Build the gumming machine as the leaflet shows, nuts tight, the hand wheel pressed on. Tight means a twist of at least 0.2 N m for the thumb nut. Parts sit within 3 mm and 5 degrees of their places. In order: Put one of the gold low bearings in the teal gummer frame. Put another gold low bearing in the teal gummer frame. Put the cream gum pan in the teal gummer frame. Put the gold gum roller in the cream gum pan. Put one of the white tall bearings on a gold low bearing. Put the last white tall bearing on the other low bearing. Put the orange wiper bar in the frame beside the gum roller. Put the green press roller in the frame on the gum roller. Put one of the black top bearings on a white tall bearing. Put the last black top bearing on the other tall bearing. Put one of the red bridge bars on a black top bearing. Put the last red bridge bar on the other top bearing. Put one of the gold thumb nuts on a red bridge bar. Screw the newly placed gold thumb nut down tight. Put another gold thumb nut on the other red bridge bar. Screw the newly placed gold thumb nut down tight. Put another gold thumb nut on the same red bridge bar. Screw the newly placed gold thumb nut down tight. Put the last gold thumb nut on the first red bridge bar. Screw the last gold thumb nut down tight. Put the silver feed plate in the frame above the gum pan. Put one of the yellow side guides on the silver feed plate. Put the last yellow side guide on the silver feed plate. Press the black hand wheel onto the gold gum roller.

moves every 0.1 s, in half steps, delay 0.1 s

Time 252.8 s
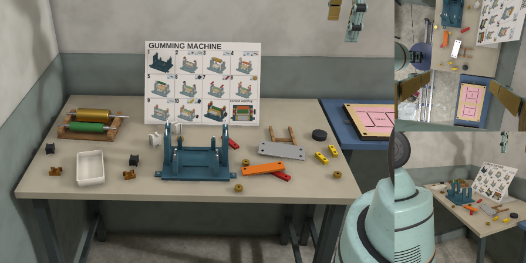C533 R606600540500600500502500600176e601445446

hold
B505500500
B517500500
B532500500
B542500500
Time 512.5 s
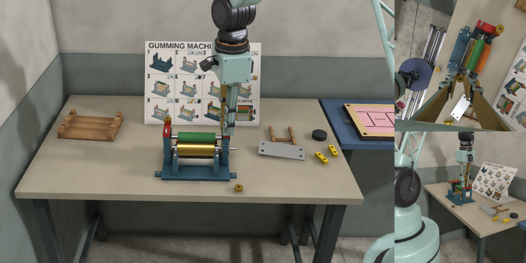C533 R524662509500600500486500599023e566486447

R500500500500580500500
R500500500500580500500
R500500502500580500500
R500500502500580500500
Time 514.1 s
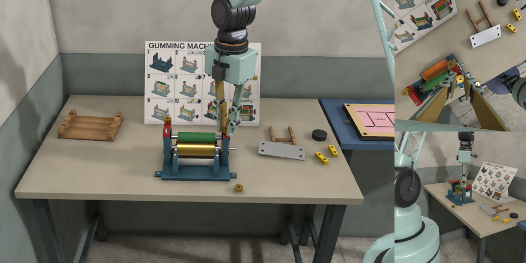C533 R524662508500600500571500429023e566486447

R502500502500580500500
R502500502500580500500
R502500502500578500500
R502500500500576500500
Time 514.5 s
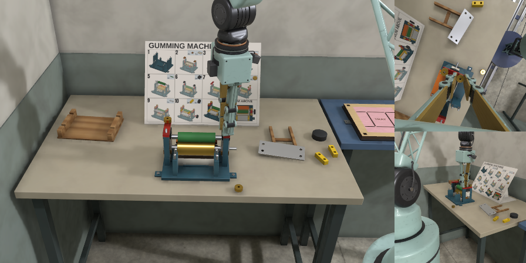C533 R524662508499600500516500401023e566486447

R502500500500576500500
R502500500500578500500
R502500500500578500500
R502500500500578500500
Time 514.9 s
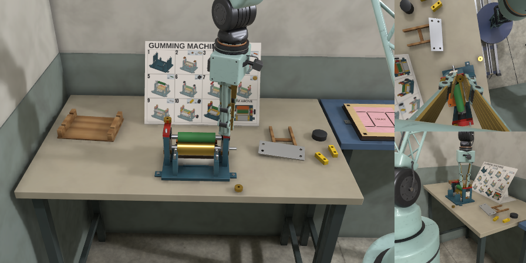C533 R524662509499600500458500409023e566486447

R502500500500546500510
R502500500500484500509
R502500500500438500500
R500498500500422500500
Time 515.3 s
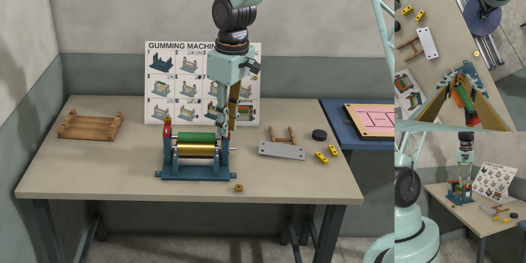C533 R524662509499600500446500416033e566486447

R500500500500420498500
R500500500500422498500
R500500500500422500500
R500500500500422500500
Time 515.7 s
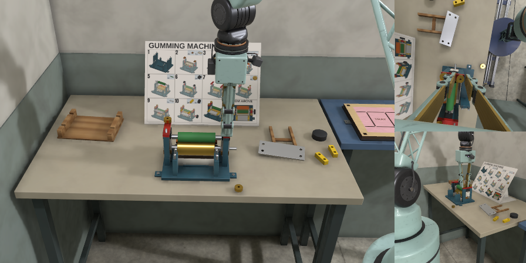C533 R524662509500600500504500400032e566486447

R500500500500422500500
R500500500500422500500
R500500500500420500500
R500500500500420500500
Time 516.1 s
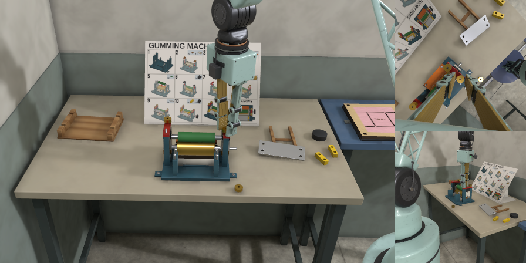C533 R524662509500600500561500421032e566486447

R500500500500420500500
R500500500500420500500
R500500500500420500500
R500500500500420500500
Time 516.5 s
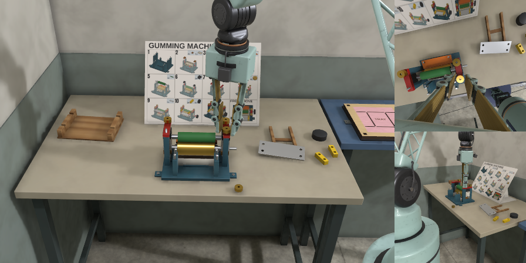C533 R524662509500600500596500472032e566486447

R500500500500420498500
R500500500500420498500
R500500500500420500500
R500500500500420500500
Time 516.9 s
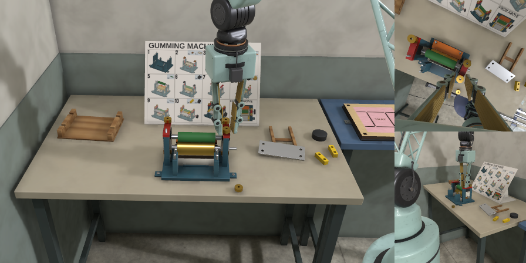C533 R524662509500600500594500533032e566486447

R500500500500420500500
R500500500500420500500
R500500500500420500500
R500500500500420500500
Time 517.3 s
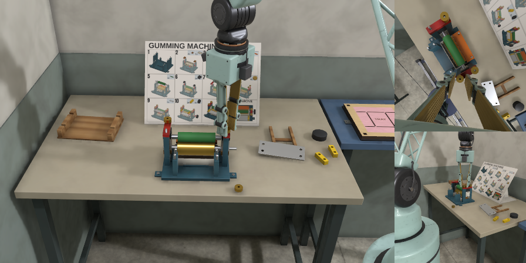C533 R524662509500600500557500582032e566486447

R500500500500420500500
R500500500500422500500
R500500500500422500500
R500500500500422500500
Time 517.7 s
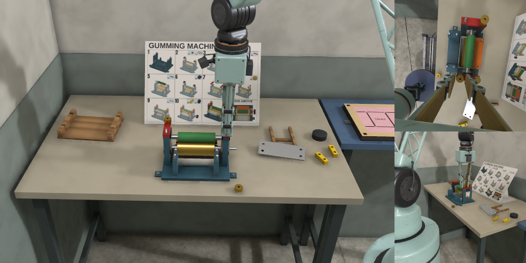C533 R524662509500600500499500600032e566486447

R500500500500422500500
R500500500500422500500
R500500500500424500500
R500500500500424500500
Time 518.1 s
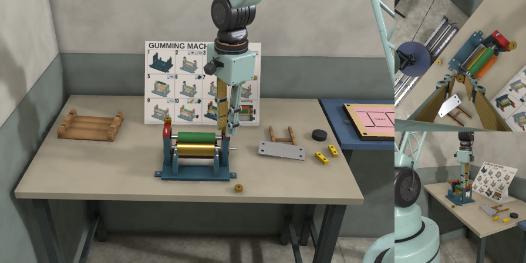C533 R524662509500600500442500581032e566486447

R500500500500422500500
R500500500500422500500
R500500500500424500500
R500500500500424500500
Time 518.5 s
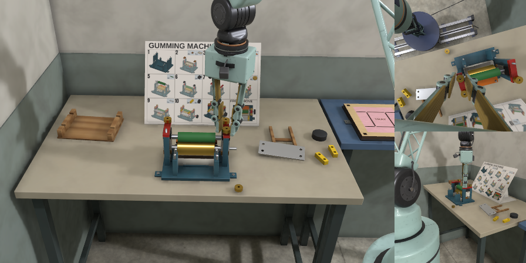C533 R524662509500600500406500534032e566486447

R500500500500422500500
R500500500500422500500
R500500500500426500500
R500500500500450500500
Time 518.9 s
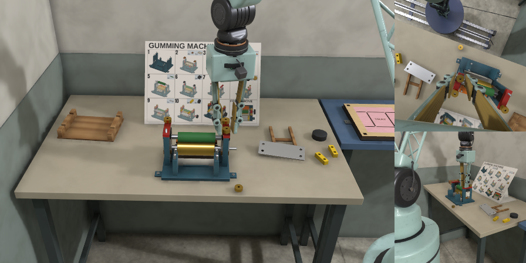C533 R524662509500600500403500475032e566486447

hold
R500500500500498500500
hold
R500500500500504500481
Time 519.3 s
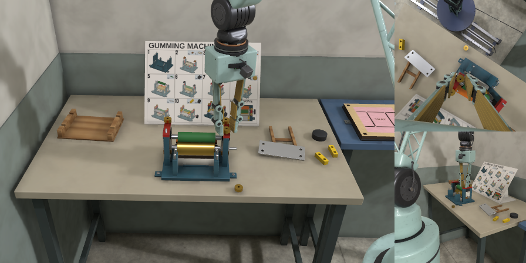C533 R524662509500600500408500460032e566486447

R500500500500528500500
R500500500500558500500
R500500500500574500500
R500500500500578500500
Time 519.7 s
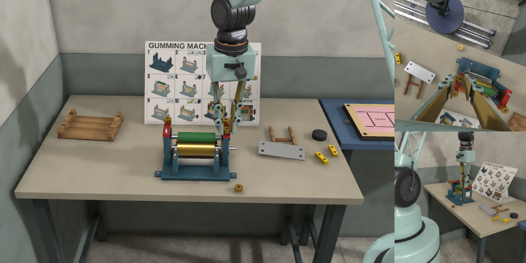C533 R524662509500600500401500489024e566486447

R500500500500578500500
R500500500500578500500
R500500500500578500500
R500500500500578500500
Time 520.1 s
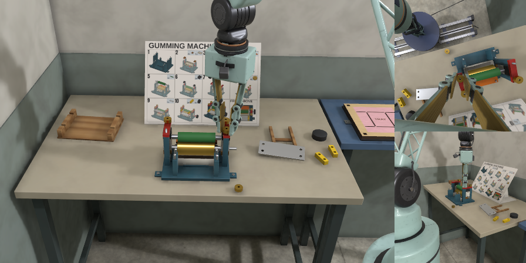C533 R524662509500600500412500548023e566486447

R500500500500576500500
R500500500500576500500
R500500500500578500500
R500500500500578500500
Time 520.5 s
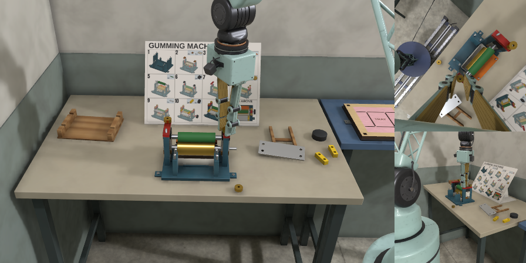C533 R524662509500600500455500589023e566486447

R500500500500580500500
R500500500500580500500
R500500500500580500500
R500500500500580500500
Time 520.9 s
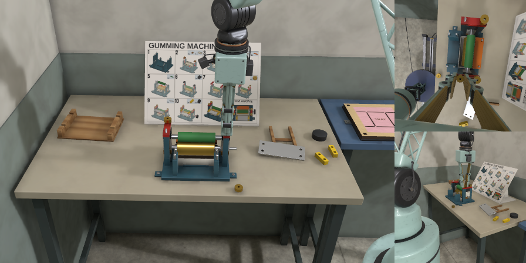C533 R524662508500600500515500599023e566486447

R500500502500580500500
R500500502500580500500
R500500502500580500500
R500500502500580500500
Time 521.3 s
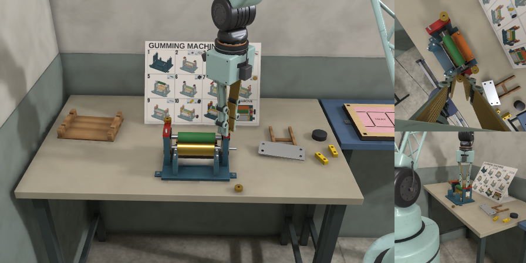C533 R524662508500600500570500571023e566486447

R500500502500580500500
R500500502500580500500
R500500502500580500500
R500500502500580500500
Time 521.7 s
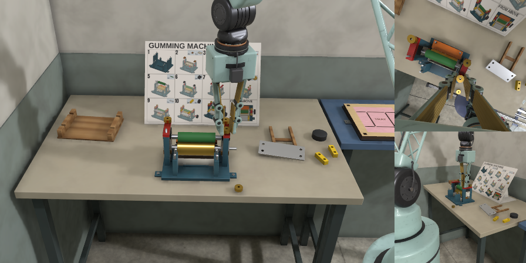C533 R524662508500600500599500517023e566486447

R500500502500580500500
R500500502500580500500
R502500502500580500500
R502500502500580500500
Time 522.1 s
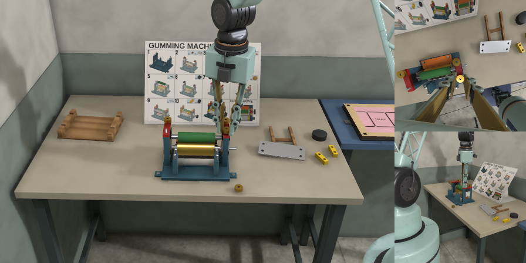C533 R524662508500600500590500456023e566486447

R502500502500582500500
R502500502500580500500
R502500502500578500500
R502500502500578500500
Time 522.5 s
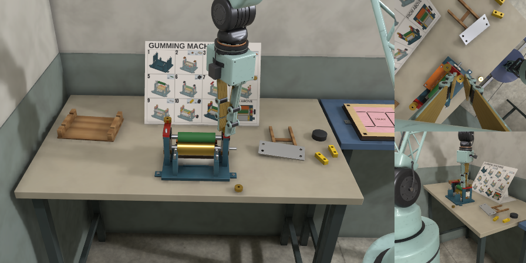C533 R524662508500600500547500412023e566486447

R502500502500578500500
R502500500500578500500
R502500500500578500500
R502500500500578500500
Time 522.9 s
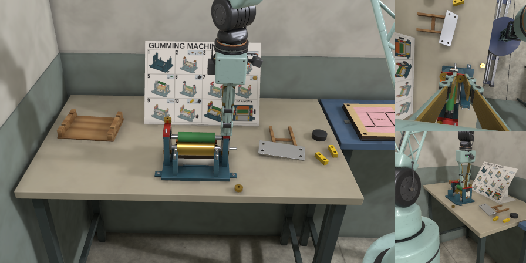C533 R524662508500600500488500401023e566486447

R502500500500576500500
R502500500500576500500
R502500500500552500510
R502500500500490500509
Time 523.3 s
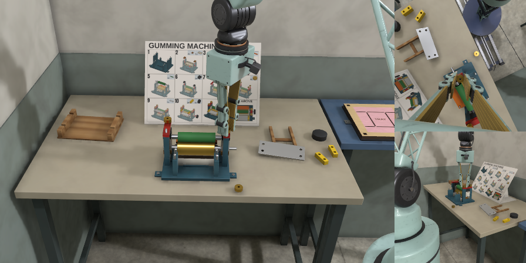C533 R524662509500600500436500423023e566486447

R502500500500440500500
R502500500500420500500
R500500500500418500500
R500500500500420500500
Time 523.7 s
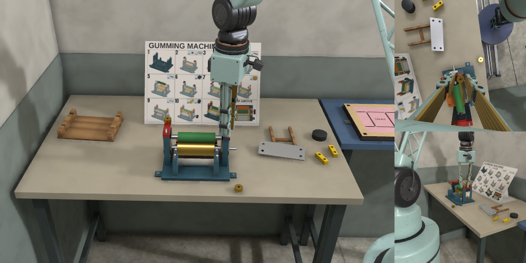C533 R524662509500600500474500403033e566486447

R500500500500420500500
R500500500500420500500
R500500500500420500500
R500500500500422500500
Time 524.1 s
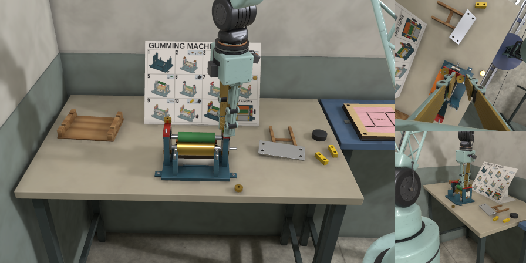C533 R524662509499600500536500407033e566486447

R500500500500422500500
R500500500500422500500
R500500500500422500500
R500500500500420500500
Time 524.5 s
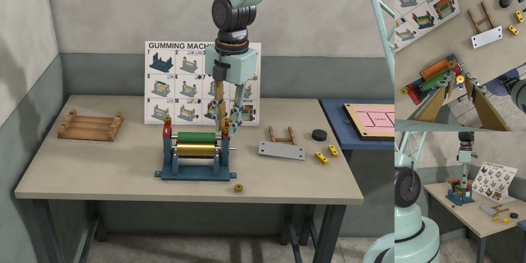C533 R524662509500600500583500444033e566486447

R500500500500420500500
R500500500500422500500
R500500500500422500500
R500500500500420500500
